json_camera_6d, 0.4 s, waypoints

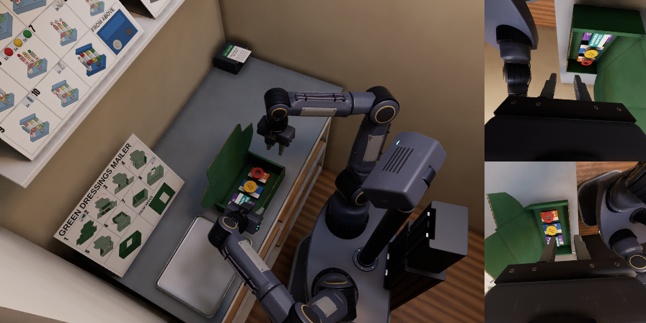R 109 -43 1276, 5 54 84, 85 41 -32, 34. L 41 152 1258, 42 -19 89, -86 -40 32, 34. Base. Camera 1364, -9 -48 -87
{"right": {"position": [0.109, -0.043, 1.276], "rotation": [0.518, -0.731, 0.444, 0.854, 0.412, -0.318], "gripper": 0.034}, "left": {"position": [0.041, 0.152, 1.258], "rotation": [-0.297, 0.894, 0.336, -0.858, -0.405, 0.317], "gripper": 0.034}, "base": [0.000, 0.000, 0.000]}

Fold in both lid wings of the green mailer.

{"right": {"position": [0.111, -0.044, 1.277], "rotation": [0.518, -0.730, 0.445, 0.854, 0.413, -0.318], "gripper": 0.034}, "left": {"position": [0.043, 0.151, 1.259], "rotation": [-0.299, 0.894, 0.334, -0.857, -0.405, 0.317], "gripper": 0.034}, "base": [0.004, 0.011, 0.019]}
